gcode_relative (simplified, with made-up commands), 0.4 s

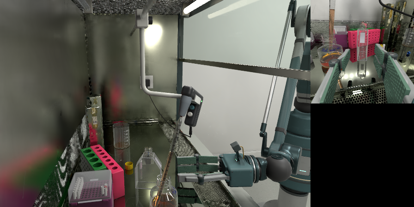R 957 -316 63, 53 -85 -7, -85 -53 0, 70. Camera 1542 -10 458, -79 -57 -23, -59 81 -1

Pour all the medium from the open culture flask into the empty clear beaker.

G91 G1 X-42.2 Y72.0 Z16.9 A1.6 B1.1 C2.8 S69.7
